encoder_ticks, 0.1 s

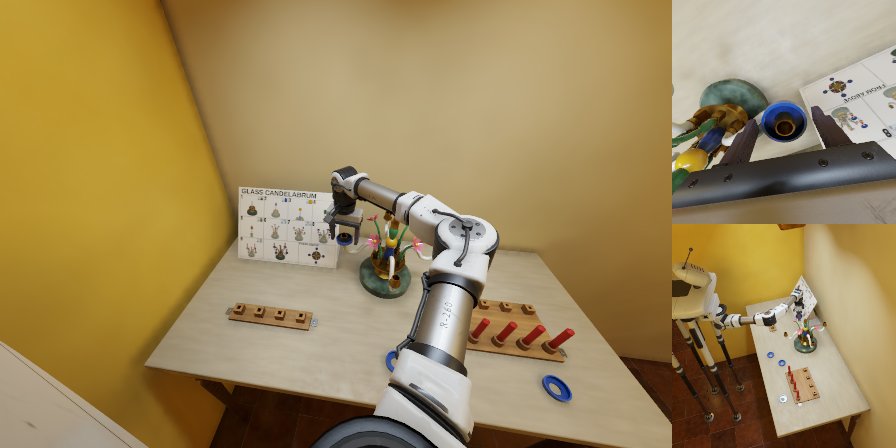R joints 16 99 -98 77 -80 86 58, 802 221 968, 0 -2 -100, -3 100 -2, 74. Torso joints 682. Base. Camera 250 32 1486, 73 29 -62, 37 -93 0
2233,3179,938,2925,1143,3027,2711,74,682,0,0,2048

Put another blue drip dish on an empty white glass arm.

2236,3196,951,2928,1156,3042,2712,85,682,0,0,2048
